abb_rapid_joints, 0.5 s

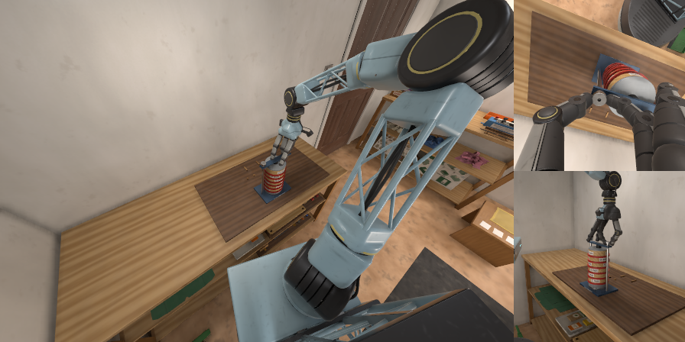R joints 61 29 55 111 -28 56 -116, 620 -174 295, 0 0 -100, -56 83 0, 19, tips 0 -22 175, 30 106 172, 0 20 178, -30 94 177. Torso joints 514. Head -17 48. Camera 16 180 884, 64 -20 -74, -29 -96 0
MoveAbsJ [60.7,28.6,55.3,110.5,-28.2,55.5,-116.2], vmax, fine, tool0;
g_MoveTo 19.0;
Set_thumb [0.0,-22.5,175.4];
Set_index [30.3,106.0,171.6];
Set_middle [0.0,19.8,177.7];
Set_ring [-30.3,94.4,176.6];
Set_torso [514.4];
Set_head [-17.0,48.0];

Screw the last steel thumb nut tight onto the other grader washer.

MoveAbsJ [64.8,31.1,61.1,110.5,-32.0,57.7,-137.1], vmax, fine, tool0;
g_MoveTo 19.7;
Set_thumb [0.0,-23.5,175.4];
Set_index [30.3,107.2,171.0];
Set_middle [0.0,21.2,177.9];
Set_ring [-30.3,94.3,176.7];
